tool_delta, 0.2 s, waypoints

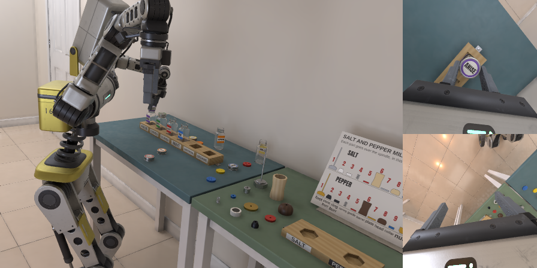R -111 203 905, 0 100 0, 0 0 100, 110. L -226 509 1937, -27 96 10, 34 0 94, 45. Base. Camera 644, 3 32 95, 100 -10 0

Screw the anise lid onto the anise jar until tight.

R501500500 L499501503500510500490 B500500500
